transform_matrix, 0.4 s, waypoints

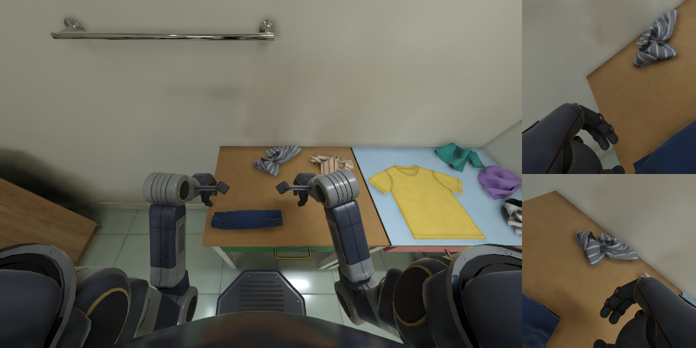R 379 -123 925, -10 3 -99, 99 1 -10, 27, tips 15 26 124, 24 68 125, 6 68 125, -10 40 66, -22 39 59. L 379 173 922, -10 -4 -99, -99 0 10, 27, tips 15 -26 125, 24 -68 126, 6 -68 125, -10 -40 66, -22 -39 59. Base. Head 0 54. Camera 105 8 1447, 58 0 -81, 0 -100 1
right matrix: -0.010 0.995 -0.104 0.379 0.999 0.013 0.031 -0.123 0.032 -0.104 -0.994 0.925; gripper: 0.027; thumb: 0.015 0.026 0.124; index: 0.024 0.068 0.125; middle: 0.006 0.068 0.125; ring: -0.010 0.040 0.066; little: -0.022 0.039 0.059
left matrix: 0.006 -0.995 -0.100 0.379 -0.999 -0.002 -0.043 0.173 0.043 0.100 -0.994 0.922; gripper: 0.027; thumb: 0.015 -0.026 0.125; index: 0.024 -0.068 0.126; middle: 0.006 -0.068 0.125; ring: -0.010 -0.040 0.066; little: -0.022 -0.039 0.059
base: 0.000 0.000 0.000
head: 0.002 0.951

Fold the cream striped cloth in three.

right matrix: -0.010 0.995 -0.104 0.379 0.999 0.013 0.034 -0.128 0.035 -0.104 -0.994 0.924; ring: -0.010 0.041 0.065
left matrix: 0.006 -0.995 -0.100 0.379 -0.999 -0.002 -0.040 0.168 0.040 0.100 -0.994 0.923; index: 0.024 -0.068 0.125; middle: 0.006 -0.068 0.126; little: -0.021 -0.040 0.058
base: 0.000 -0.083 0.000
head: -0.001 0.951
